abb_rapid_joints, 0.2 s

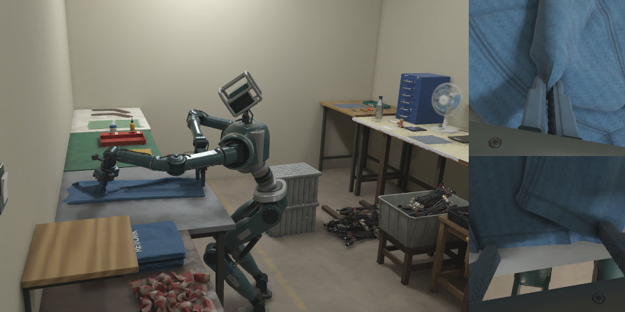R joints 106 -12 -97 103 -77 75 -94, 242 140 823, -1 3 -100, 44 -90 -3, 105. L joints 84 43 -71 45 89 -75 -31, 667 396 847, 38 -21 -90, -52 -86 -1, 5. Torso joints 243. Base. Camera -256 2297 1639, 14 -95 -29, -99 -15 2
T_ROB_R: MoveAbsJ [105.9,-12.4,-97.4,102.8,-77.1,74.7,-93.8], vmax, fine, tool0;
T_ROB_R: g_MoveTo 104.9;
T_ROB_L: MoveAbsJ [84.2,42.5,-71.0,44.9,88.7,-75.1,-31.3], vmax, fine, tool0;
T_ROB_L: g_MoveTo 4.8;
Set_torso [243.1];
Set_base [0.0,0.0,0.0];

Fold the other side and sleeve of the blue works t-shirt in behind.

T_ROB_R: MoveAbsJ [107.2,-12.5,-95.6,101.5,-74.9,76.9,-93.6], vmax, fine, tool0;
T_ROB_R: g_MoveTo 101.9;
T_ROB_L: MoveAbsJ [84.3,42.5,-71.0,44.9,88.7,-75.1,-31.3], vmax, fine, tool0;
T_ROB_L: g_MoveTo 2.2;
Set_base [0.0,0.1,0.0];
